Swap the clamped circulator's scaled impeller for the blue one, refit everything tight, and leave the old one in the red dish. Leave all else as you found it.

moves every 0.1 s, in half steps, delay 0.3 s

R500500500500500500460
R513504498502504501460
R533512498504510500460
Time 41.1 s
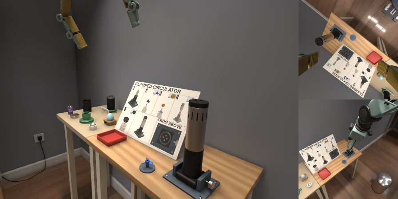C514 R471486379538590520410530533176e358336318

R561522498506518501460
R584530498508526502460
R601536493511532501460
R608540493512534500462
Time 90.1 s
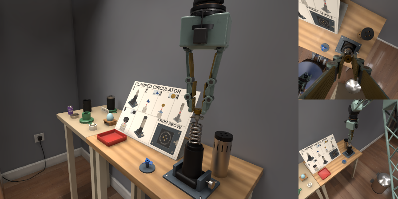C514 R539532373500600500587500451024e449377344

R500500500500472500500
R500500500500440500500
R500498500500422500500
R500498500500418500500
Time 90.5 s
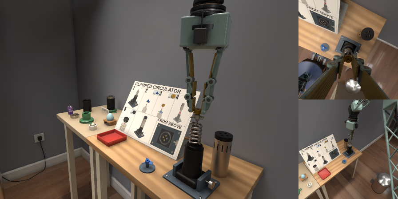C514 R539532373500600500588500453024e449376344

R500498500500418500500
R500496500500418500500
R500496500500418500500
R500496500500418500500
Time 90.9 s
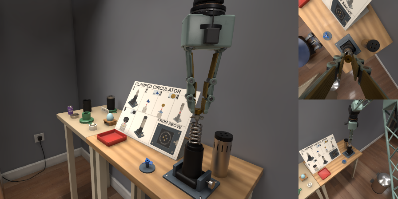C514 R539532373500600500600500508024e449376344

R500496500500420500500
R500496500498418499500
R500496500500418500500
R499496502500418500500
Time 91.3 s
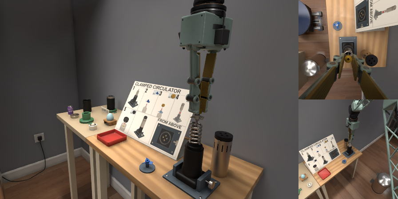C514 R539532373500600500578500563024e449376344

R500500500500418500500
R500500500500418500500
R500500500500434500500
R500498500500466500500
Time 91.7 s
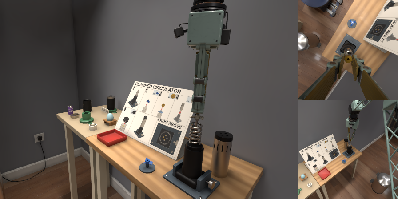C514 R539532373500600500528500596024e448376344

hold
hold
hold
R500482500500510500500
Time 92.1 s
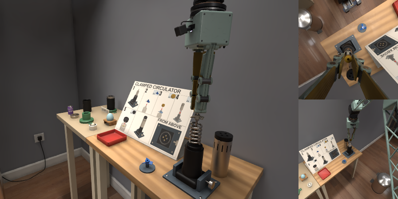C514 R539531373500600500491500600024e448376344

R497462501500522500500
R482450511500544500500
R467458522499562502500
R442476541499568502500
R423494555499566502500
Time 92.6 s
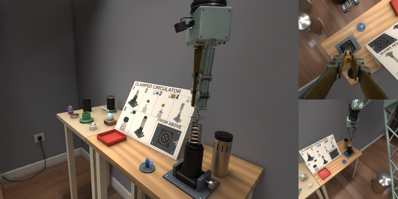C514 R539528373501600500499500600024e447374344

R410504561499564502500
R407504562501564503500
R410504561501564503500
R410506561502566504500
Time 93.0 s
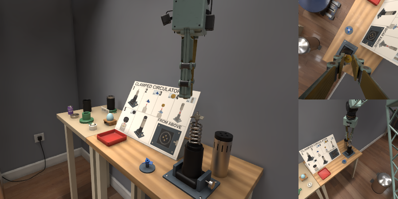C514 R528522381501600500544500590024e437368347

R411508560502564504500
R414512557502564504500
R421526554502566504500
R428542549502566504500
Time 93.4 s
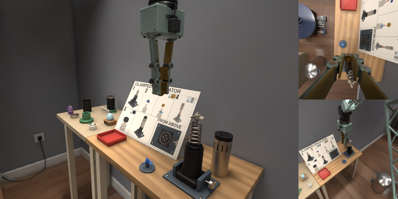C514 R509523394502600499580499560024e427363353

R439562541502566504500
R453582533502568504500
R472602521502566501500
R485616510502562501500
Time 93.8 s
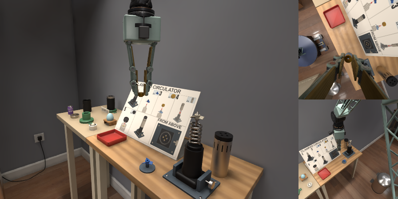C514 R492528405501600499599499516024e420362360

R494620503503558499500
R500622500503554499500
R501622498503554499500
R502620497501552498500
